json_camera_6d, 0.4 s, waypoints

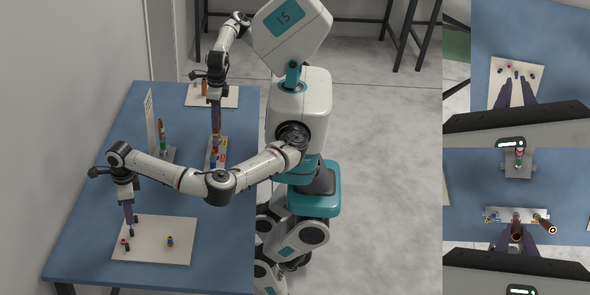R -20 -97 1696, -1 78 62, 18 -61 77, 26. L -293 222 1438, -1 78 62, -24 -60 76, 24. Base. Camera 2008, 1 -78 -62
{"right": {"position": [-0.020, -0.097, 1.696], "rotation": [-0.983, -0.123, 0.135, 0.182, -0.612, 0.770], "gripper": 0.026}, "left": {"position": [-0.293, 0.222, 1.438], "rotation": [-0.971, 0.139, -0.195, -0.239, -0.604, 0.760], "gripper": 0.024}, "base": [0.000, 0.000, 0.000]}

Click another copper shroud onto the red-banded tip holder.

{"right": {"position": [-0.020, -0.089, 1.702], "rotation": [-0.983, -0.123, 0.134, 0.182, -0.612, 0.770], "gripper": 0.000}, "left": {"position": [-0.293, 0.222, 1.438], "rotation": [-0.971, 0.139, -0.195, -0.239, -0.604, 0.760], "gripper": 0.024}, "base": [0.000, 0.000, 0.000]}
